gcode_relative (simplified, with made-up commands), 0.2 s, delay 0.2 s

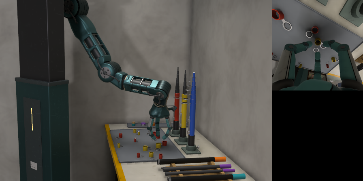R 251 -374 62, 0 1 -100, -74 -67 0, 36, tips 0 -26 152, 23 13 153, -22 13 153. Base. Camera -1062 -1232 548, 79 59 -17, 61 -80 1

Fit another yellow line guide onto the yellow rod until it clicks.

G91 G1 X-0.2 Y0.4 Z-0.6 A0.0 B0.0 C0.0 S35.4
